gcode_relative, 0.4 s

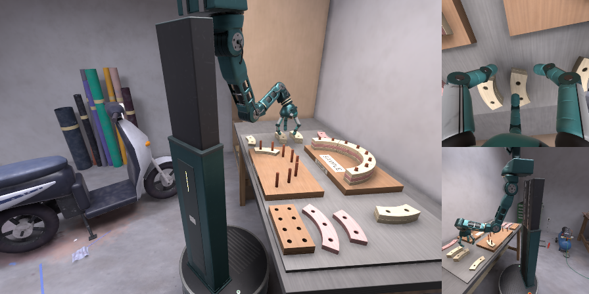R 488 -49 104, -1 0 -100, -18 98 1, 73, tips 0 -45 152, 39 23 153, -38 22 152. Base. Camera -557 -661 573, 59 68 -43, 74 -67 -5

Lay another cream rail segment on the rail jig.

G91 G1 X50.2 Y44.6 Z-15.0 A-0.5 B-0.2 C-16.6 S72.8
